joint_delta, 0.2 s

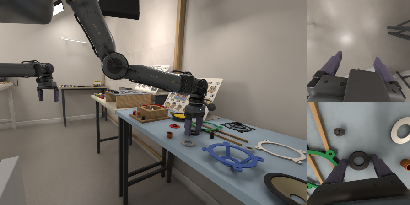R joints 1 20 82 65 -23 -84 -99, 121 -735 814, 0 0 -100, -64 77 0, 74. L joints 0 1 -11 99 4 -99 7, 428 179 874, 0 0 -100, 0 -100 0, 94. Torso joints 553. Camera -510 -545 1055, 98 0 -18, 1 -100 4

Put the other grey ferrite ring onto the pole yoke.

R499500498497501504501500
